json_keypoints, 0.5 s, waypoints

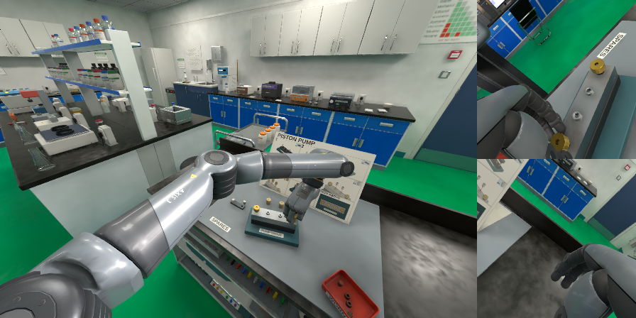R 489 -415 222, 0 1 -100, 97 -22 0, 56, tips 17 11 124, 27 83 125, 6 83 124, -16 83 121. L 568 10 111, 10 -5 -99, 91 -39 11, 23, tips 17 -23 124, 25 -63 126, 6 -62 125, -13 -42 57. Base. Camera 133 36 584, 78 34 -52, 40 -92 0
{"right": {"points": [488.8, -416.0, 342.1, 451.7, -406.3, 222.2, 525.7, -423.2, 221.9], "thumb": [16.9, 10.6, 123.9], "index": [26.8, 82.6, 124.8], "middle": [5.6, 83.3, 124.3], "ring": [-15.9, 83.5, 121.3]}, "left": {"points": [555.5, 15.9, 230.1, 587.5, 1.5, 113.3, 547.9, 18.3, 108.4], "thumb": [16.5, -23.1, 123.8], "index": [25.0, -63.4, 125.9], "middle": [5.6, -62.4, 124.7], "ring": [-13.5, -42.1, 56.7]}, "base": [0.0, 0.0, 0.000]}

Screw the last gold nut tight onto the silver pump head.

{"right": {"points": [488.9, -416.0, 342.0, 451.8, -406.4, 222.2, 525.6, -423.2, 221.9], "thumb": [17.0, 10.6, 123.9], "index": [27.0, 82.5, 124.8], "middle": [5.6, 83.1, 124.2], "ring": [-15.4, 83.7, 121.3]}, "left": {"points": [553.2, 8.2, 231.4, 590.0, 12.7, 114.8, 542.4, 6.0, 109.5], "thumb": [16.5, -24.0, 123.8], "index": [25.1, -70.0, 124.7], "middle": [5.6, -69.7, 124.6], "ring": [-13.2, -40.0, 66.1]}}
